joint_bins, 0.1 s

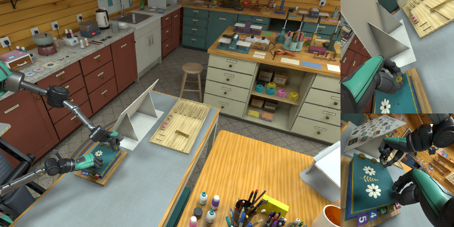R joints 28 14 -49 85 23 -31 5, 517 75 82, 32 28 -91, 66 62 42, 3, tips 15 38 124, 23 56 126, 6 56 126, -10 40 66, -21 39 60. L joints 61 18 -70 57 30 -102 123, 560 218 82, 1 0 -100, -3 -100 0, 14, tips 14 -30 125, 24 -57 125, 6 -59 126, -10 -40 64, -21 -39 58. Torso joints 352. Base. Camera 988 -568 977, -12 78 -61, 99 17 1

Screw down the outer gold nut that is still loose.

128 128 128 128 128 128 128 45 128 128 128 128 128 128 128 128 128 128 128 128 128 128 128 126 134 125 139 127 132 121 0 128 128 128 128 129 128 128 128 128 128 128 127 128 128 127 128 128 128 128
